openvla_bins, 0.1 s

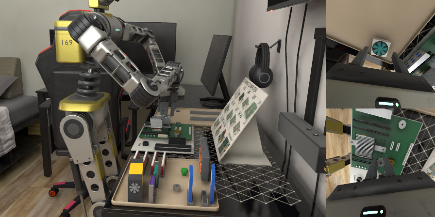R 27 22 1364, -9 92 39, 94 -6 35, 20. L -11 14 1616, -2 97 24, 17 24 -96, 67. Base. Camera 1228, 2 -97 -25

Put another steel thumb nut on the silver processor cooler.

128 131 135 129 124 127 1 128 128 128 128 128 128 156 128 128 128
